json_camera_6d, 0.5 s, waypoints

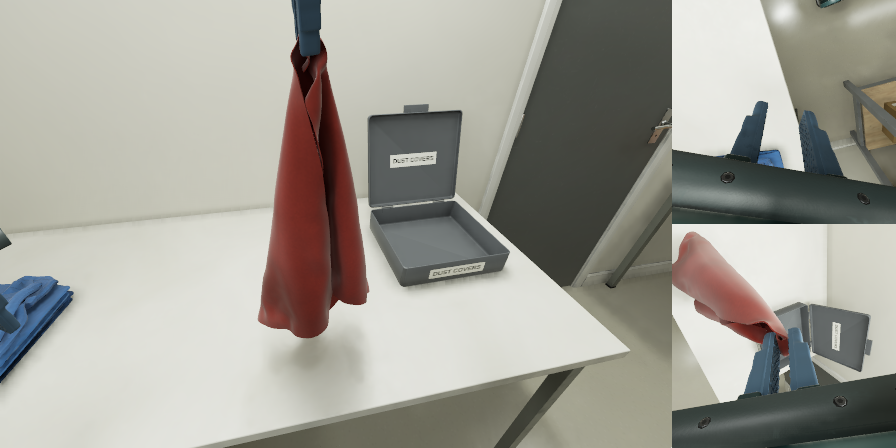R -30 -196 310, -3 39 92, -26 -89 37, 11. L -330 104 272, 0 83 56, -32 53 -79, 32. Base. Head -11 34. Camera 1390, 0 -82 -57
{"right": {"position": [-0.030, -0.196, 0.310], "rotation": [-0.964, 0.230, -0.132, -0.263, -0.892, 0.369], "gripper": 0.011}, "left": {"position": [-0.330, 0.104, 0.272], "rotation": [0.948, 0.176, -0.265, -0.318, 0.532, -0.785], "gripper": 0.032}, "base": [0.000, 0.000, 0.000], "head": [-0.201, 0.601]}

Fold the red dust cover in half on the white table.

{"right": {"position": [-0.040, -0.189, 0.301], "rotation": [-0.999, -0.016, -0.042, -0.001, -0.925, 0.380], "gripper": 0.006}, "left": {"position": [-0.330, 0.105, 0.272], "rotation": [0.948, 0.176, -0.265, -0.318, 0.532, -0.785], "gripper": 0.032}, "base": [0.000, 0.000, 0.000], "head": [-0.203, 0.604]}
